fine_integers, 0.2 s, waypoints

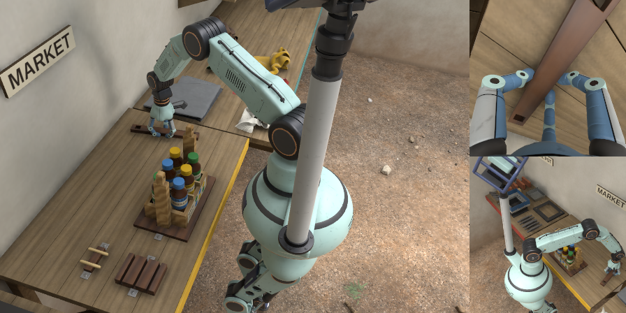R 514 -277 14, 0 0 -100, -18 98 0, 36, tips 0 -32 146, 18 15 143, -17 15 144. Base. Camera -21 805 1041, 15 -71 -69, -96 -28 8
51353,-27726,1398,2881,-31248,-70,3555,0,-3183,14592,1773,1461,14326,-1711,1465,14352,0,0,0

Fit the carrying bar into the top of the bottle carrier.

51333,-27713,1349,2868,-31238,-108,2113,0,-1299,13986,1280,215,13982,-1265,219,13958,-8,12,0
